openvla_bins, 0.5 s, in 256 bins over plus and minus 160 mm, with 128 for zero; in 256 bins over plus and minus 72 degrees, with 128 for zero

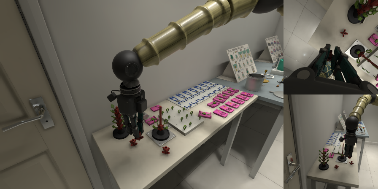R -25 125 484, 6 89 46, 58 -41 71, 14. Camera 506, -7 -89 -46

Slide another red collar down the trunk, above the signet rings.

158 48 155 121 47 87 1
